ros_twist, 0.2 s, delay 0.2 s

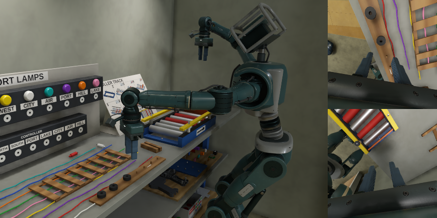R 370 -219 1207, 0 0 -100, 83 -56 0, 32. L 405 629 928, -1 -1 -100, 76 -65 0, 44. Base. Camera -39 1488 1365, 34 -90 -27, -93 -36 4

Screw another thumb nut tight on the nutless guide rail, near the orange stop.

right_twist: {linear: {x: 0.000, y: 0.000, z: 0.000}, angular: {x: 0.00, y: 0.00, z: 0.00}}
right_gripper: {position: 0.032}
left_twist: {linear: {x: 0.003, y: 0.018, z: -0.047}, angular: {x: 0.00, y: -0.01, z: 0.02}}
left_gripper: {position: 0.044}
cmd_vel: {linear: {x: 0.000, y: 0.000}, angular: {z: 0.00}}
